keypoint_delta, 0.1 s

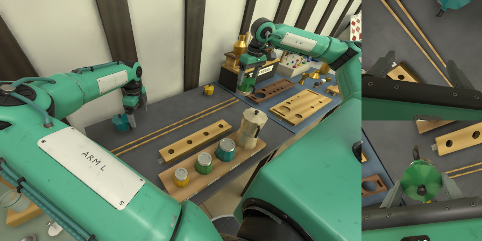R 303 365 671, -1 100 0, -90 0 -43, 72. L -182 463 534, 0 100 -2, 25 2 97, 102. Base. Camera 619, 0 68 74, 100 0 0

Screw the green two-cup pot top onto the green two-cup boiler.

R489494484483500507515500491 L454503529482499504514500498 B500500500
